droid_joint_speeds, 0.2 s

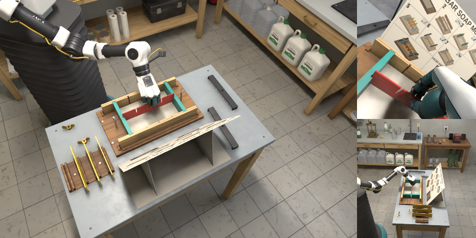R joints 39 -10 66 -39 -79 48, 622 -225 91, 1 -5 -100, 70 -71 5, 0, tips 15 38 124, 24 52 125, 6 52 125, -10 42 56, -22 42 51. Torso joints 391. Base. Camera 878 -853 970, -12 55 -83, 96 27 4

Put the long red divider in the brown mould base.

[-0.05, 0.01, -0.12, -0.01, 0.14, 0.10, 1.00, 0.000, 0.000, 0.000, 0.000, 0.000, 0.000, 0.000, 0.000, 0.000, 0.000, 0.000, 0.000, 0.000, 0.000, 0.000, 0.000, 0.000, 0.000, 0.00]
